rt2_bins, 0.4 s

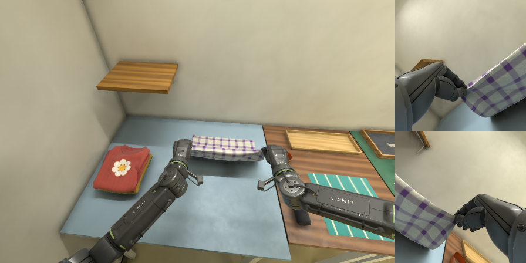R 570 -216 160, 67 6 -74, 73 6 68, 0, tips 17 45 101, 20 52 108, 5 36 101, -11 39 103, -24 40 92. L 570 79 159, 67 -3 -74, -74 4 -68, 0, tips 13 -34 104, 18 -42 105, 4 -41 105, -11 -38 102, -23 -40 92. Base. Camera 134 6 706, 69 6 -72, 9 -100 0

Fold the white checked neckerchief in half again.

0 95 128 99 127 139 128 255 128 128 128 128 128 128 128 128 128 128 128 128 128 128 128 95 128 99 127 139 128 255 128 128 128 128 128 128 128 128 128 128 128 128 128 128 128 128 128 128
